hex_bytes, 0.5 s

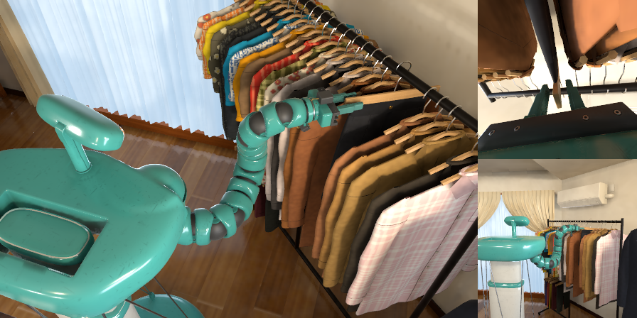R 292 793 908, 96 4 26, -26 1 96, 33. Camera 2213, -3 75 66, 100 4 0

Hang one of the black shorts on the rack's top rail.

88A8287CE82F8477EEFFF
